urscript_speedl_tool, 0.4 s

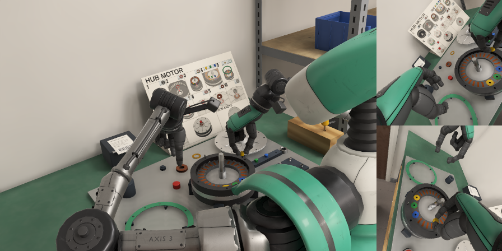R 100 586 934, 1 100 1, -100 1 -5, 1, tips 15 35 124, 16 57 125, 7 45 63, -10 43 56, -22 41 51. L -76 527 840, 0 100 -2, 17 -1 -99, 36, tips 15 -21 124, 24 -73 125, 6 -72 125, -10 -40 66, -21 -39 60. Base. Camera 742, -4 46 88, 100 9 0

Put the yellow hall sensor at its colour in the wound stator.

speedl(in_tool([0.138, 0.115, 0.039, -0.01, 0.01, -0.14]), a=5) # right
rq_move(255) # right
set_thumb([0.000, 0.000, 0.000]) # right
set_index([0.000, 0.000, 0.000]) # right
set_middle([0.000, 0.000, 0.000]) # right
set_ring([0.000, 0.000, 0.000]) # right
set_little([0.000, 0.000, 0.000]) # right
speedl(in_tool([0.000, 0.000, 0.000, 0.00, 0.00, 0.00]), a=5) # left
rq_move(159) # left
set_thumb([0.000, 0.000, 0.000]) # left
set_index([0.000, 0.000, 0.000]) # left
set_middle([0.000, 0.000, 0.000]) # left
set_ring([0.000, 0.000, 0.000]) # left
set_little([0.000, 0.000, 0.000]) # left
set_base([0.000, 0.000, 0.000])
